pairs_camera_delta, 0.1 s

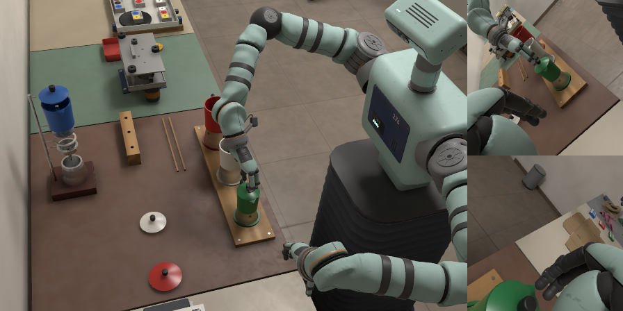R 40 75 1363, -1 72 69, 44 62 -65, 29, tips 12 18 105, 17 60 105, 3 59 106. L 140 252 1060, -4 71 70, 35 67 -65, 81, tips 12 7 104, 17 -86 105, 4 -87 106. Base. Camera 1177, 4 -71 -70

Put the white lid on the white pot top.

R: position x=+0 y=-14 z=-12 rotation rx=+0.1 ry=+0.1 rz=-0.1 grip=+5 thumb thumb_x=+0 thumb_y=-3 thumb_z=+0 index index_x=+0 index_y=+2 index_z=+0 middle middle_x=+0 middle_y=+4 middle_z=+0 | L: position x=+0 y=+0 z=+0 thumb thumb_x=+0 thumb_y=+0 thumb_z=+0 index index_x=+0 index_y=+0 index_z=+0 middle middle_x=+0 middle_y=+0 middle_z=+0 | base forward=+0 left=+0 turn_left=+0.0
